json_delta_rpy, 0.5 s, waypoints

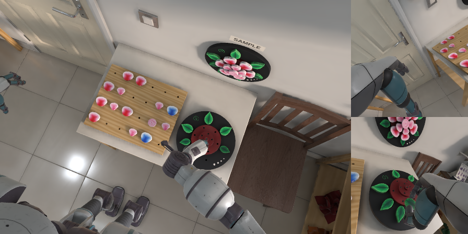R 463 -300 84, 2 2 -100, 76 -65 0, 13, tips 24 34 133, 26 80 136, 9 56 78. L 379 521 236, 1 0 -100, -100 0 -1, 119, tips 22 14 152, 30 -130 154, 6 -130 154. Base. Camera 288 -267 1412, 21 8 -97, 36 -93 0

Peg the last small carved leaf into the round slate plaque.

{"right": {"position": {"x": -15.5, "y": -70.8, "z": -37.6}, "rotation": {"roll": -1.1, "pitch": 0.7, "yaw": -29.3}, "grip": 0.00, "thumb": {"thumb_x": 0.0, "thumb_y": 6.7, "thumb_z": -2.5}, "index": {"index_x": 1.1, "index_y": -6.9, "index_z": -2.7}, "middle": {"middle_x": 0.0, "middle_y": 0.0, "middle_z": -0.1}}, "left": {"position": {"x": -0.2, "y": -0.1, "z": -0.8}, "rotation": {"roll": 0.0, "pitch": 0.1, "yaw": 0.0}}}
